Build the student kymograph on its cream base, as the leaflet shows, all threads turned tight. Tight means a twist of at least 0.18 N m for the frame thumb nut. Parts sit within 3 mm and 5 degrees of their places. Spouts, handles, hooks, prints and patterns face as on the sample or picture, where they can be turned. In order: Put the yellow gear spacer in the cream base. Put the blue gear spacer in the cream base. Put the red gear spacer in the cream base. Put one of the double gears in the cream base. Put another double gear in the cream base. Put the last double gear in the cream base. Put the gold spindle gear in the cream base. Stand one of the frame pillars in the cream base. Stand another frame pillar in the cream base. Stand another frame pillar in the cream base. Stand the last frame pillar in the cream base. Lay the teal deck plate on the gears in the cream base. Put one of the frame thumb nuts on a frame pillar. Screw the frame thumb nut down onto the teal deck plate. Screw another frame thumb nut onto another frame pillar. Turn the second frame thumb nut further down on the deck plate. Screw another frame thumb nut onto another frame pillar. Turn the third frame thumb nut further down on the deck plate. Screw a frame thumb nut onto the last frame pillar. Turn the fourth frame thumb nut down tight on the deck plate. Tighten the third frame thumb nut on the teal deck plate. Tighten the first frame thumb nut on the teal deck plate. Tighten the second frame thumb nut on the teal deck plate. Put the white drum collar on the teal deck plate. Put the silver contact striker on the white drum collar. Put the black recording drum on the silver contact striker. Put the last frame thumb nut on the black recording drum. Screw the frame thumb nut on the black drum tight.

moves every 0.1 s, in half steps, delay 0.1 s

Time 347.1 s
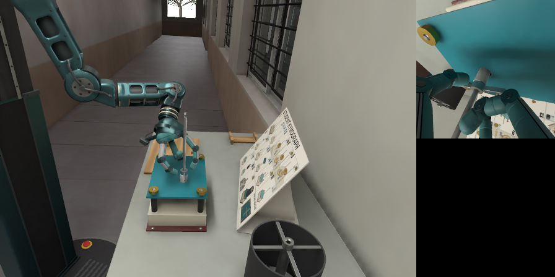C526 R487606418539583460563507578041t500464646i481489599m475514651e414549432

hold
hold
hold
R501500510t500501500
R501500520
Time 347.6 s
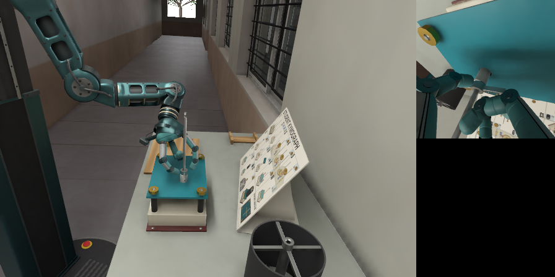C526 R486606418540583460563507578036t500471647i481489599m476514652e414549432

R501502529
R502502532
R502500532
R500502531
R502502524
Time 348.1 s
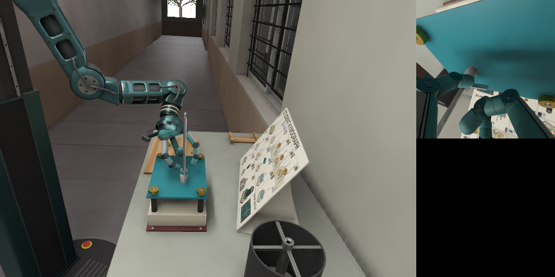C526 R487607425540583460563507578035t500471647i481489599m476514652e416548435

R506500517
R510500508
R509500502
R504500499
R496500499
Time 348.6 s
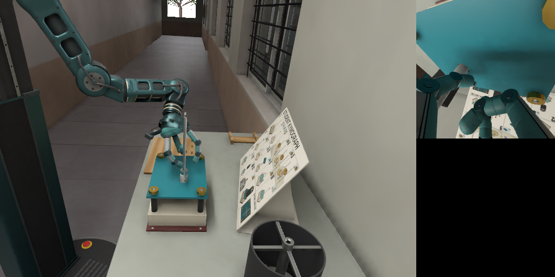C526 R488607429540583460563507578035t500471647i481489599m476514652e419546437

hold
hold
hold
R500494500501494496500
R498486500502486491500
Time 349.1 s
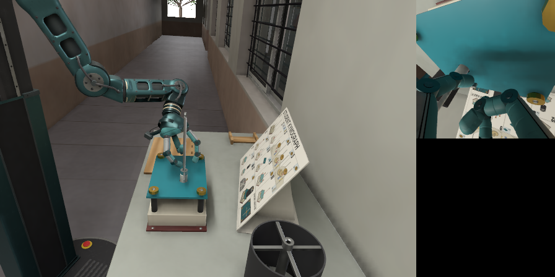C526 R488607429539583460563507578035t500471647i481489599m476514652e418547437

R494476500503476487500
R490464501504470483500
R490450502502472483500
R492442502501478487500
R483442492500482498500
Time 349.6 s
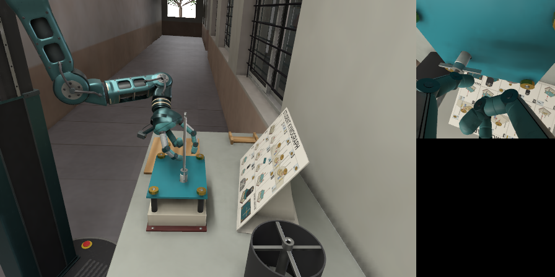C526 R487599430556578473545499589035t500471647i481489599m476514652e404552431

R471444476498482509500
R453448454498478517500
R443454436497472521500
R445462423498468525500
R460472415497466528500
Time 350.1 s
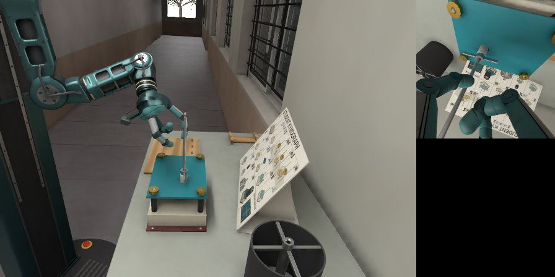C526 R477584421554583484526502597035t500471647i481489599m476514652e391553424

R485482407495462530500
R504490402496460534500
R518494399496458534500
R528496398494458534500
R537498402494460533500
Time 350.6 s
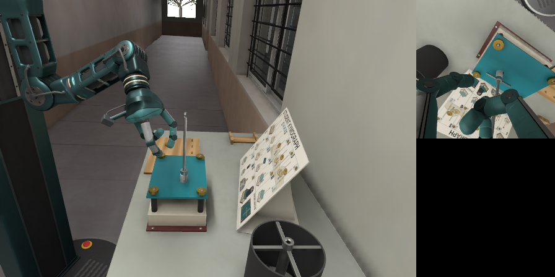C526 R474580394528596499485506599035t500471647i481489599m476514652e398553420

R545500408495464528500
R552504411497474521500
R558510413498482515500
R563512416497486511500
R564514418498488509500
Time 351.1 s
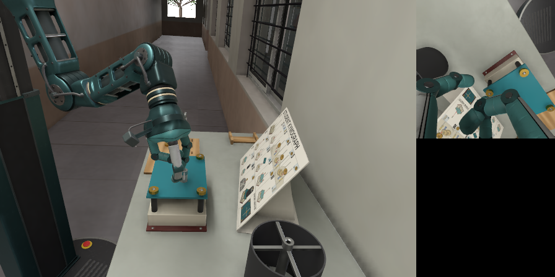C526 R485581371508600501460502592035t500471647i481489599m476514652e417548410

R562514420498490507500
R556514428498492507500
R544510446499494504500
R528506466499496502500
R513502486
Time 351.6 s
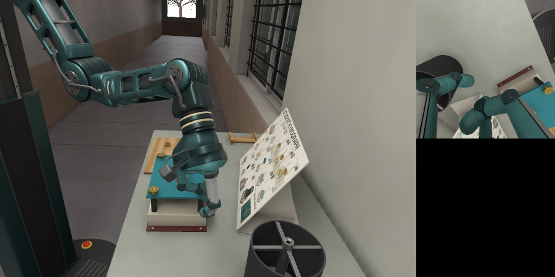C526 R500584351500600501452499588035t500471647i481489599m476514652e434536397

R504500499
hold
hold
B501500500
B508500502
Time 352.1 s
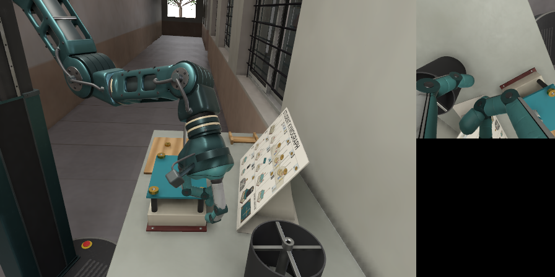C526 R501584349500600500451500587035t500471647i481489599m476514652e436534396

B522500505
B537500509
B548501511
B555501513
B558501512
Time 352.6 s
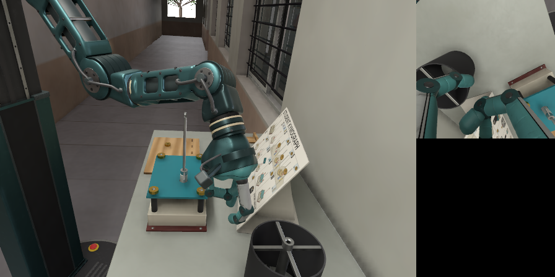C526 R516584348500600500449500586035t500471647i481489599m476514652e449534393

B555501511
B547500510
B536500508
B521500506
hold
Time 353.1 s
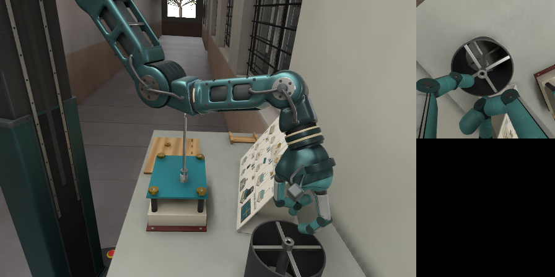C526 R546585346499600500446500584035t500471647i481489599m476514652e477534389

hold
hold
hold
hold
hold
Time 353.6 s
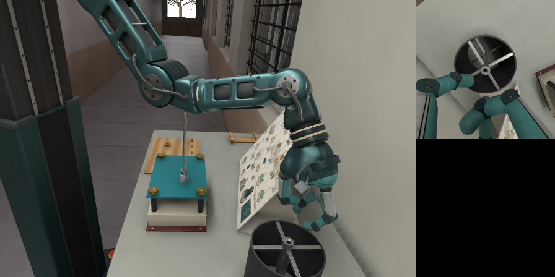C526 R547584347500600500445500584035t500471647i481489599m476514652e478534389

hold
hold
hold
Rt500497501i501501504m498501501
Rt500481505i513507528m484509503
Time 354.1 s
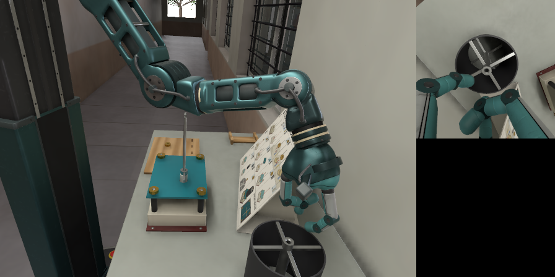C526 R547584346500600500445500584035t500471647i481489599m476514652e478534389

Rt500453504i553531554m458524501
Rt500438494i593554542m440535489
Rt500442484i599557512m445532482
Ri566538489m465520482
Rt500483490i534520483
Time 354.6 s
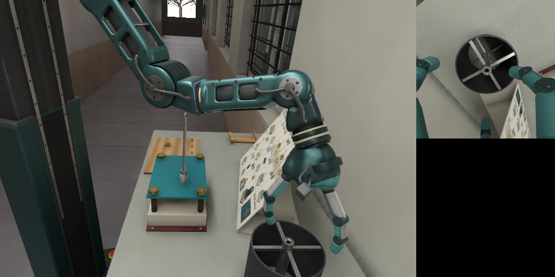C526 R548585346500600500445500584148t500408645i561535654m421546648e478534389

hold
hold
R500516500t500507506i495497502m504498502
R498532500t500513510i489494507m510494506
R496550501i490494507m511494507
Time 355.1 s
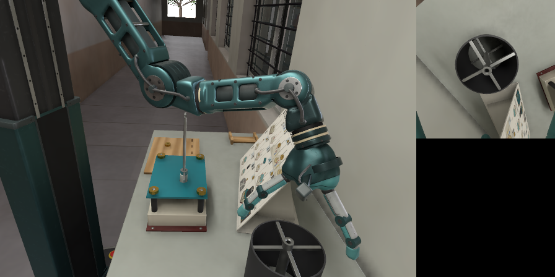C526 R547587346500600500445500584148t500395639i591552640m408553639e478535389

R496560499t500504504i497498503m505497504
R496558499t500502501i497498502m504498503
R498548500i495497503m504498503
R500538500t500512505i481489509m518490509
R500532500t500502501i496498502m505497502
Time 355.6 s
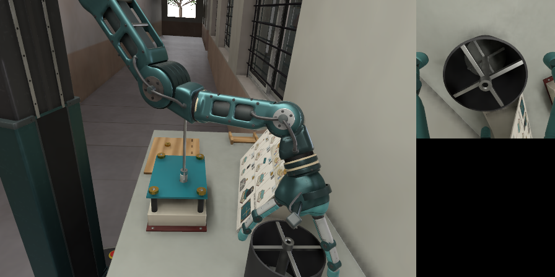C526 R547600346500600500445500584148t500404645i583548645m416548645e478535389

R500530500t500511504i486492505m515491506
R500530500t500494498i509505496m492505496
R500524500i509505496
R500518500i512507495m489506495
Rt500498499i505503498
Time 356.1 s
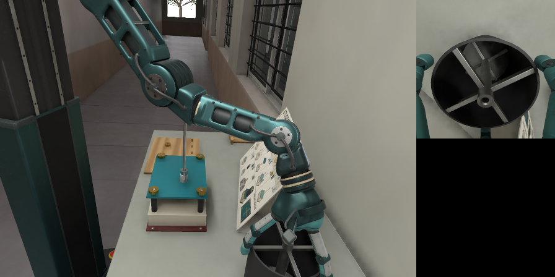C526 R547608346500600500445500584148t500406647i580546647m420546647e480533388

Ri501501499m498501499
hold
hold
Rt500505503i496498502m503498502
Rt500506504i496498504m505497504
Ri496498503
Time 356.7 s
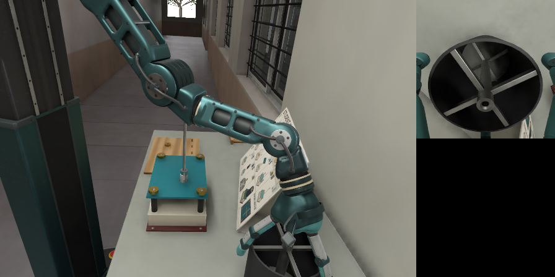C526 R547609346500600500445500584148t500406647i582547646m417548646e480533388

Rt500503502i496498503m504497503
Rt500503501i494496503m505497503
Rt500503501i495497503m505497503
Rt500503501i495497502m505497502
Rt500502501i501500500m501500500
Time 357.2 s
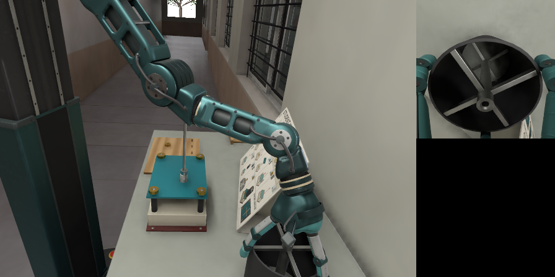C526 R547609346500600500445500584148t500413651i575543651m425544651e480533388

Rt500502502
Rt500503501m498501499
Rt500501500i499499501m499500500
Rt500514504i479488507m519489506
Rt500530506i458476507m540477507
Rt500542504i444468501m554469502
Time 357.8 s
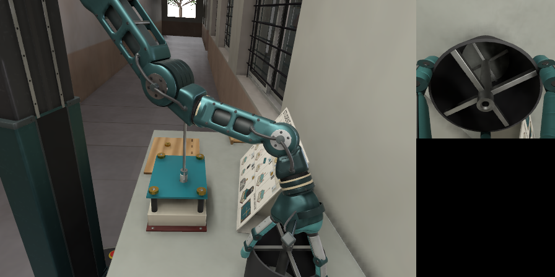C526 R547609346500600500445500584148t500418653i572542652m428542652e480533388

hold
Ri449470501
Rm551470501
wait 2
R500494502
R500482502
R502462500
